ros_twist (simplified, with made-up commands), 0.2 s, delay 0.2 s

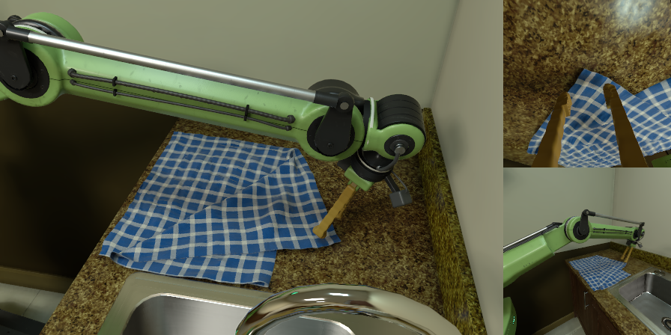R 975 199 957, -32 11 -94, -32 -95 -1, 52. Camera 1025 -463 1555, -24 77 -59, 95 30 0

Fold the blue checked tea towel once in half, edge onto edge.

twist: {linear: {x: -0.004, y: -0.018, z: -0.058}, angular: {x: -0.02, y: 0.00, z: 0.00}}
gripper: {position: 0.052}
